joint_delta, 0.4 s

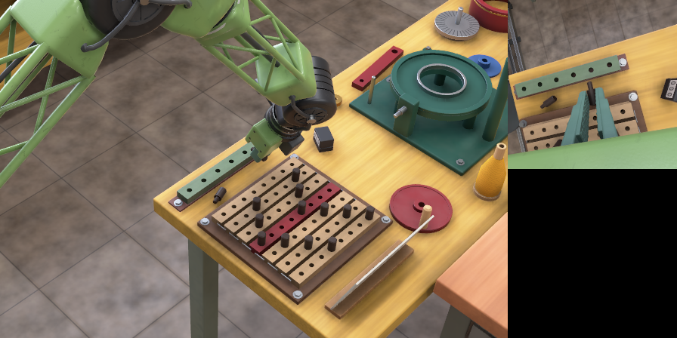R joints 10 48 94 35 46 -124, 917 -43 44, 3 42 -91, 100 -3 2, 13. Torso joints 544. Camera 75 -783 1134, 53 47 -71, 69 -72 4

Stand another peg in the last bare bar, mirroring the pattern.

R488505464402544590487
